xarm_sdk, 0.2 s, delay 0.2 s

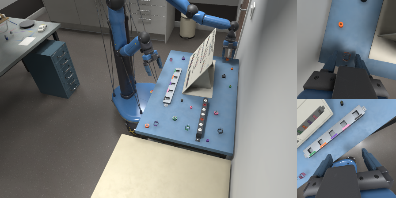R 400 -281 164, 38 -7 -92, -20 -98 0, 94. L 731 208 81, 12 -32 -94, -94 -35 0, 56. Base. Camera 1033 -1258 1067, -41 57 -71, 84 55 -4
right.set_servo_cartesian([400.0, -280.7, 164.0, -179.8, -22.8, -11.6])
right.set_gripper_position(850)
left.set_servo_cartesian([730.9, 208.4, 81.2, -179.8, -20.1, -69.5])
left.set_gripper_position(506)
base.move(0.0, 0.0, 0.0)

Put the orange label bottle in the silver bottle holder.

right.set_servo_cartesian([400.1, -280.7, 163.9, -179.7, -22.8, -11.6])
left.set_servo_cartesian([731.1, 208.2, 81.5, -179.9, -20.1, -69.7])
left.set_gripper_position(5)
base.move(0.0, 0.1, 0.0)
